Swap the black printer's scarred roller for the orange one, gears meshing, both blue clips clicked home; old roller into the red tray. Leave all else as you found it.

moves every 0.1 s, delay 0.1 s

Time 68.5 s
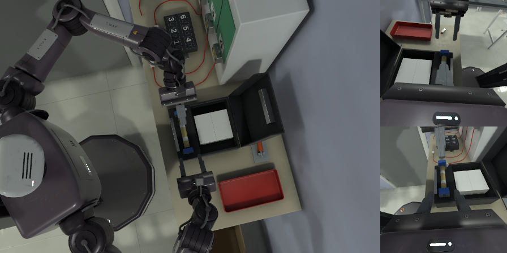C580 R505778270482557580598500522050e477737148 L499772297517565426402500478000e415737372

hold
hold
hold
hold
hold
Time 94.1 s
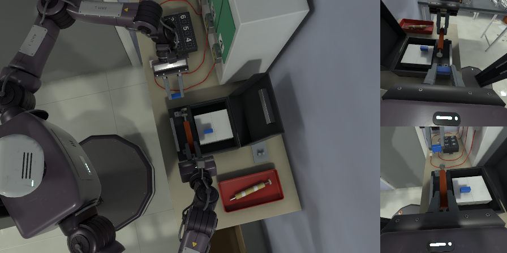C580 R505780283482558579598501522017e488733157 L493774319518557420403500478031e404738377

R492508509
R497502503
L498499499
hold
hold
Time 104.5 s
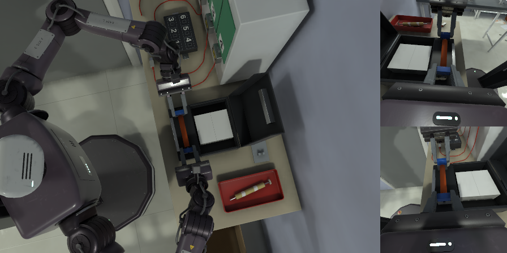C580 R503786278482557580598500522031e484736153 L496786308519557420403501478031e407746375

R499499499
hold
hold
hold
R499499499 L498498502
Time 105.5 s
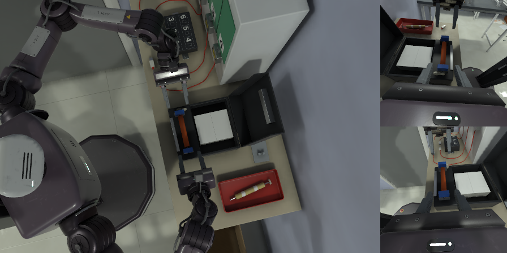C580 R505776271482557580598500522052e479738149 L494776315519557420403501478052e405741377

R505461475500500500500 L493461526e495469501
R504467479 L494468522e494466499
R502476484 L495476516e496473498
R500487492 L497488508
L498496502
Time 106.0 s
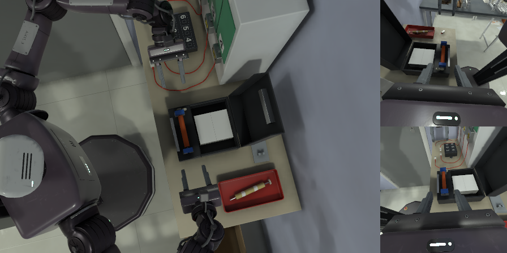C580 R507759259483557580598500521052e473743146 L491759326519557420403501478052e401726378

R499500500
hold
hold
R498499500
hold
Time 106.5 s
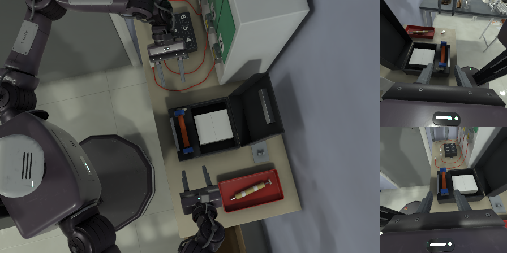C580 R507759259482557580598500522052e473742146 L491759326518557420403500478052e400726378

hold
hold
hold
hold
hold
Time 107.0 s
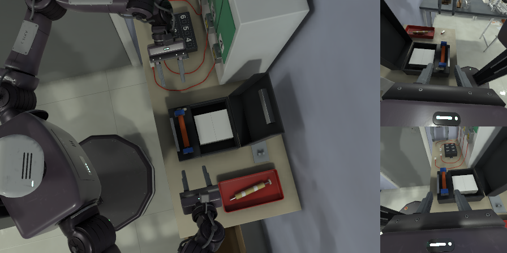C580 R507759259482557580598500522052e473742146 L491759327518557420403500478052e400726378

done
